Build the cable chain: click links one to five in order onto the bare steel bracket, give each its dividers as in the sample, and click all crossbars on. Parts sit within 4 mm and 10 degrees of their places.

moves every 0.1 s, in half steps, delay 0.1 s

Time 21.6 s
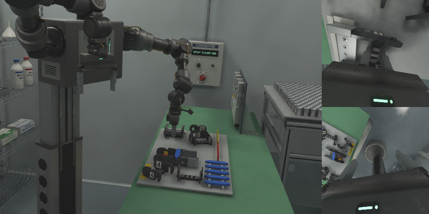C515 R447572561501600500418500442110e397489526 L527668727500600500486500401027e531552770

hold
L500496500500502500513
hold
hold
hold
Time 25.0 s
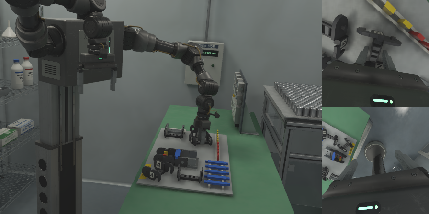C515 R447572561501600500418500442110e398489526 L562667706500600500521500402040e543556747

L499500502
hold
hold
hold
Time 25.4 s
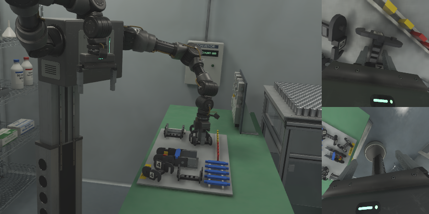C515 R447572561501600500418500442110e398489526 L562668706500600500521500402040e543556746

L500500500500500500460
hold
hold
hold
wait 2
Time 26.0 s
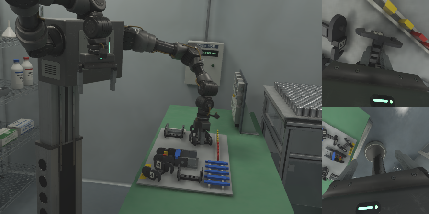C515 R447572561501600500418500442110e398489526 L562668706500600500521500402027e543556746

L500488500
L500470500
L500446500e501462517
L498426499
